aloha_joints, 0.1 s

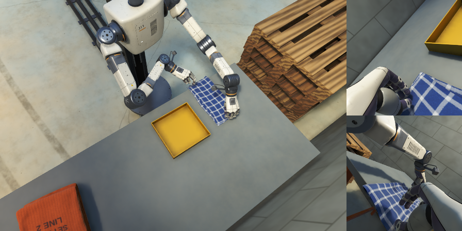R joints 62 16 -109 123 -14 -90 96, 420 78 848, 47 18 -86, 80 31 51, 30, tips 15 24 124, 24 69 125, 6 70 125, -10 40 66, -22 40 59. L joints 51 12 -36 61 43 -59 -12, 729 83 831, 8 -6 -99, -82 57 -10, 6, tips 15 -36 125, 21 -57 126, 4 -58 125, -13 -58 122, -28 -60 109. Torso joints 664. Base. Camera 878 -531 2006, -28 29 -91, 68 73 2
[0.896, 0.211, -0.625, 1.071, 0.755, -1.033, -0.211, 0.06, 0.015, -0.036, 0.125, 0.021, -0.057, 0.126, 0.004, -0.058, 0.125, -0.013, -0.058, 0.122, -0.028, -0.060, 0.109, 1.087, 0.283, -1.895, 2.155, -0.247, -1.575, 1.668, 0.31, 0.015, 0.024, 0.124, 0.024, 0.069, 0.125, 0.006, 0.070, 0.125, -0.010, 0.040, 0.066, -0.022, 0.040, 0.059, 0.664, 0.000, 0.000, 0.000]

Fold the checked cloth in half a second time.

[0.912, 0.211, -0.624, 1.049, 0.862, -1.052, -0.359, 0.07, 0.015, -0.036, 0.125, 0.021, -0.058, 0.126, 0.004, -0.058, 0.126, -0.013, -0.059, 0.122, -0.027, -0.060, 0.109, 1.124, 0.319, -1.867, 2.131, -0.206, -1.509, 1.666, 0.32, 0.015, 0.023, 0.124, 0.024, 0.069, 0.125, 0.006, 0.070, 0.125, -0.010, 0.040, 0.065, -0.021, 0.040, 0.060, 0.664, 0.000, 0.000, 0.000]
